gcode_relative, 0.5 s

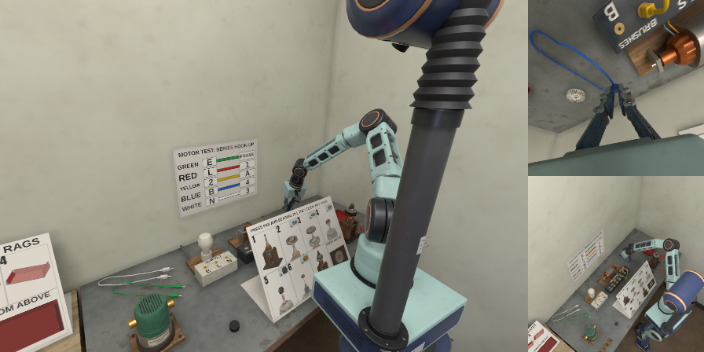R 637 -102 101, 38 -3 -92, 11 99 1, 11. Base. Camera -271 501 671, 84 -43 -34, -45 -89 2

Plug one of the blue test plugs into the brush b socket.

G91 G1 X-29.0 Y6.2 Z21.8 A2.7 B15.5 C-13.3 S0.0
